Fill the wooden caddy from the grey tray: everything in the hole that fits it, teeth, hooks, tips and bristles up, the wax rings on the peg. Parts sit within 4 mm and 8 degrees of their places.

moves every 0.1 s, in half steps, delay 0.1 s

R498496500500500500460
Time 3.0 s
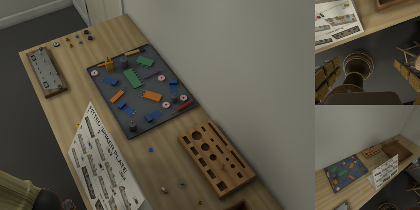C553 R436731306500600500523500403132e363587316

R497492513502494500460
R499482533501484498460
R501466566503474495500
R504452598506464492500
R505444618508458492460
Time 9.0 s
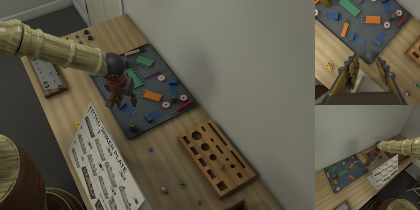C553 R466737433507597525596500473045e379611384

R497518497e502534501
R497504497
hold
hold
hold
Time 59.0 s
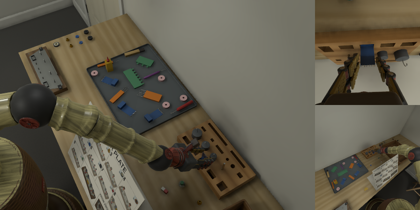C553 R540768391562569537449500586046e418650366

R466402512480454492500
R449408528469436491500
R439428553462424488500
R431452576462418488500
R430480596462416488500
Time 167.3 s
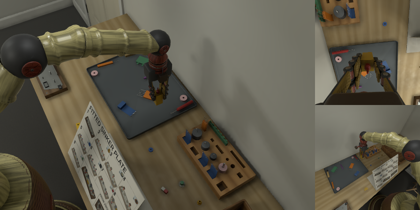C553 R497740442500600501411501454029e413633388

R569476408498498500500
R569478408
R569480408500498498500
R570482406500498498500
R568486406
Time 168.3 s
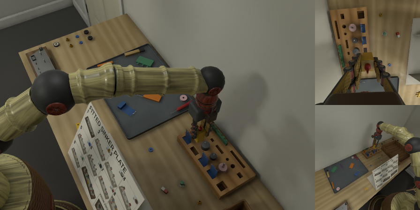C553 R535733395500600501412500452029e433645369

R567524410
R562542416500498498500
R554558424
R541576439500498498500
R529588456
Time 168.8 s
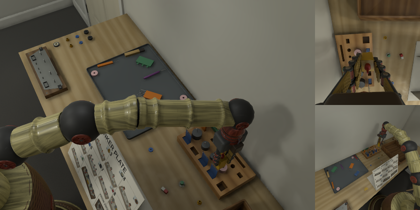C553 R552742373500600501413500450029e447663359

R515596476
R504588491
R498566499
R496540501
R496514501500498498500
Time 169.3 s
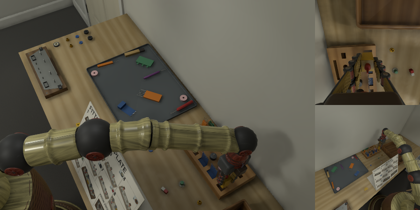C553 R557764367499600501413500450029e453676357

hold
hold
hold
R496500499
R496502499
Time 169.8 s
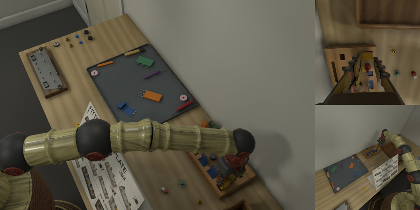C553 R557767367500600501414500449029e453677357

R496502499
hold
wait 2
R496498499
R494502499
R494508501
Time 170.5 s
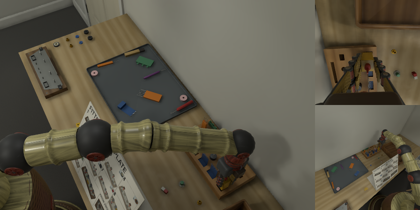C553 R557768367500600501414500449029e453677357

R494512501
R496512501
R496508499
hold
hold
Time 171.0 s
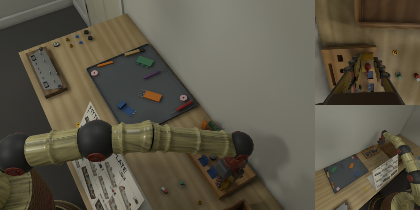C553 R557771367500600501414500449029e453678357

hold
R496508499
R496518499
R496522499
R498514500500502498510
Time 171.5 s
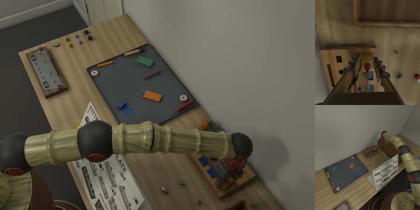C553 R556773367500600501414500449029e454679357

R496506501500502498509
R496498501500500500500
R496496499
hold
hold
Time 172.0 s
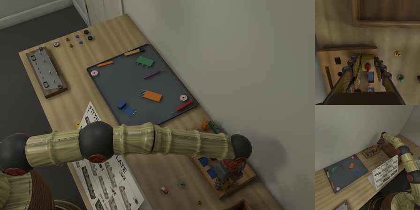C553 R557775367500600500414500450037e454680357

hold
hold
R496482501
R496462501500500500540
R495428503500498498540
R492406508500492498540
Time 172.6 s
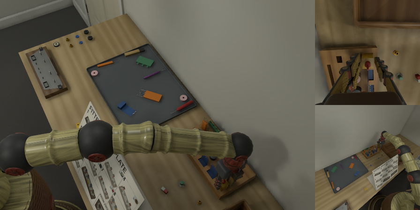C553 R557771367500600500414500450038e454679357

R481400531501480498540
R468418557501468498540
R453448589501460496540
R445472607501454496540
R437490617499454496538
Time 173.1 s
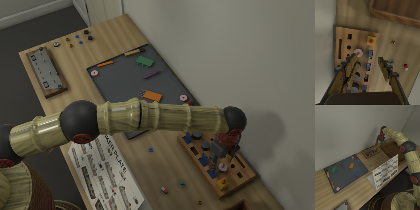C553 R550752381504600502429504430061e446662362

R439494617501456496500
R439498617501458496500
R439500615501458498500
R439504615501458498500
R439506615501460496500
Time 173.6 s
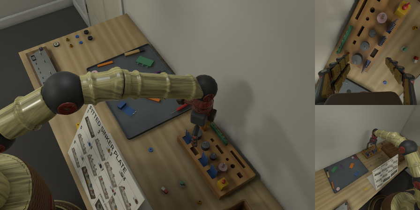C553 R534752411506600503461505408095e435651375

R440506615503460495500
R440506615503460495500
R440508615501460496500
R440510615501462496500
R439512615501462496500
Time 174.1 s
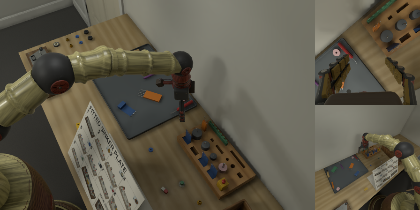C553 R519755442509599506496506400095e427648389

R440514613503460495500
R440514615503460495500
R440514613503460495500
R440516615503460495500
R440516615503460495500
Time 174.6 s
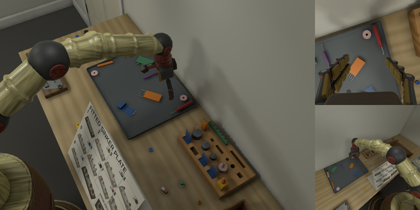C553 R504760472511599510532506405095e420651402

R440518613503460495500
R440518613503460493500
R440522613503460493500
R440524615503458493500
R442528612503458493500
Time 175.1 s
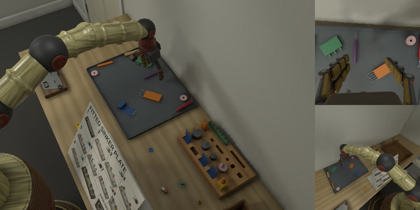C553 R489766502511598514563504423095e414659417

R443530608503456493500
R449536596503456493500
R457538582504458493500
R470532554505468495500
R483522531503478497500
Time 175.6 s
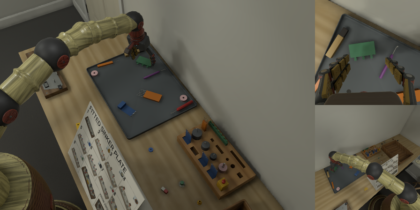C553 R476776527510598519588500452095e409675431

R494506510
Re504518509
R499496496502500500500
hold
hold
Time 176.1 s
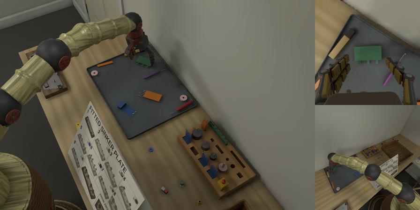C553 R474778530510597521591500458095e409678433

R499504496
R499512494
R499520494
R499520496
R500518498
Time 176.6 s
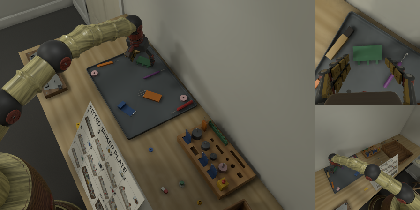C553 R475782530510597521591500458095e409679434

R497512497
hold
R497496497
hold
R497496497500498500477
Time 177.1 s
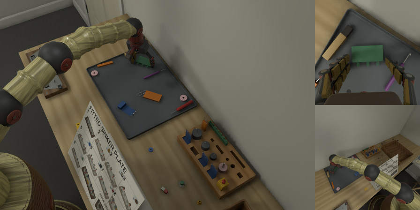C553 R475785530510597521591500458095e410681434

hold
hold
hold
hold
hold
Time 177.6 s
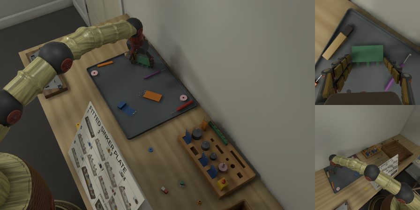C553 R475785530509597521591500459085e410681434

hold
hold
hold
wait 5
R494484493497496497500
R489474490488488494500
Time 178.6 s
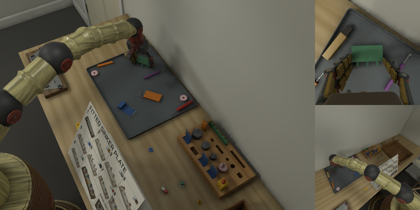C553 R475785530510597521591500459083e410681434

R478460485473472490500
R467456475456456488500
R457456467441444483500
R450460460433440479500
R447468457429438476500
